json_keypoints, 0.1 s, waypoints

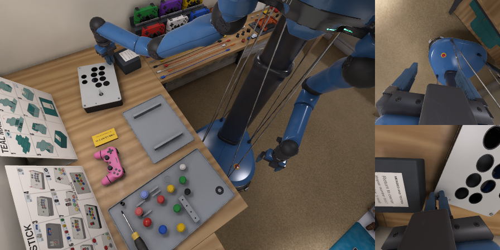R 101 -799 847, 0 0 -100, 98 -20 0, 11. L 180 216 710, 0 0 -100, 0 -100 0, 94. Base. Camera 709 -83 1734, -45 -15 -88, -45 89 8
{"right": {"points": [101.6, -799.3, 966.8, 86.2, -796.0, 846.8, 116.6, -802.3, 846.8]}, "left": {"points": [179.7, 216.1, 830.1, 179.6, 159.1, 710.1, 179.6, 273.1, 710.1]}, "base": [0.0, 0.0, 0.000]}

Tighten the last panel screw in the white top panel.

{"right": {"points": [100.8, -799.8, 967.2, 91.2, -796.5, 847.2, 110.2, -802.9, 847.2]}, "left": {"points": [179.3, 216.8, 830.8, 179.3, 159.7, 710.8, 179.2, 273.7, 710.8]}, "base": [-0.2, -0.2, 0.000]}
